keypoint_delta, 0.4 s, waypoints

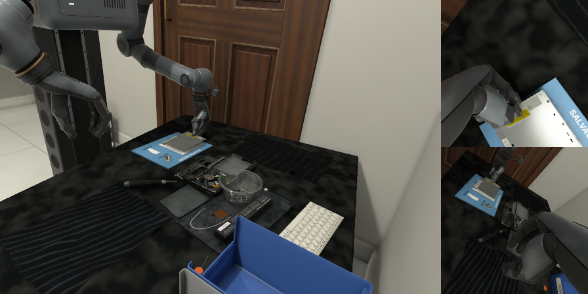R -282 239 532, 1 100 0, 75 -1 66, 27, tips 17 25 124, 26 69 125, 6 69 125, -15 69 121. L -71 430 992, -36 76 -54, -41 -65 -64, 0, tips 16 -42 122, 24 -54 126, 6 -54 125, -14 -43 56. Base. Camera 960, 3 44 90, 100 -7 0

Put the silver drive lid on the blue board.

R500500500497500497504500503t500500500i500500500m500500500r500500500 L496501498504502499504502500t509465480i498528486m500519488r500500500 B500500500
